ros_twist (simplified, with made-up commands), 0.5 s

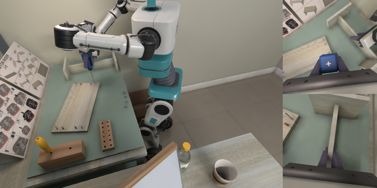R 597 -104 799, 30 17 -94, 50 -87 0, 16. L 484 82 959, 30 0 -95, 1 -100 0, 42. Base. Camera -105 863 1534, 20 -69 -69, -97 -25 -4

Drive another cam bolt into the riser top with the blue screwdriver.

right_twist: {linear: {x: 0.000, y: 0.000, z: 0.000}, angular: {x: 0.00, y: 0.00, z: 0.00}}
right_gripper: {position: 0.000}
left_twist: {linear: {x: 0.000, y: 0.000, z: -0.008}, angular: {x: 0.00, y: 0.00, z: 0.00}}
left_gripper: {position: 0.032}
cmd_vel: {linear: {x: 0.000, y: 0.000}, angular: {z: 0.000}}
